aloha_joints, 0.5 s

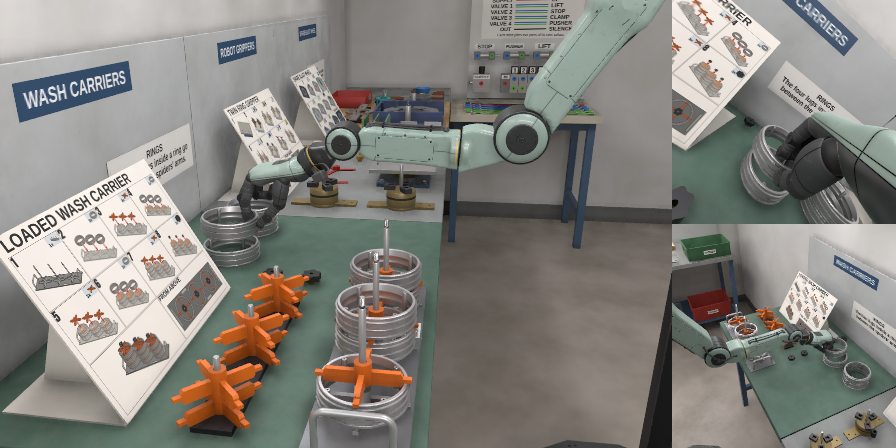R joints 2 25 68 -1 -36 1, 826 -15 96, 34 -2 -94, 94 -5 34, 3, tips 20 46 147, 31 67 150, 8 69 150, -13 49 71. Torso joints 777. Base. Camera 449 1183 543, 16 -92 -35, -99 -16 -2
[0.043, 0.445, 1.179, -0.014, -0.633, 0.017, 0.02, 0.020, 0.046, 0.147, 0.031, 0.067, 0.150, 0.008, 0.069, 0.150, -0.013, 0.049, 0.071, 0.777, 0.000, 0.000, 0.000]

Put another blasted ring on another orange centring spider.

[-0.118, 0.307, 1.523, -0.200, -0.856, 0.232, 0.00, 0.022, 0.067, 0.140, 0.028, 0.053, 0.144, 0.007, 0.056, 0.143, -0.013, 0.052, 0.067, 0.777, 0.000, 0.000, 0.000]
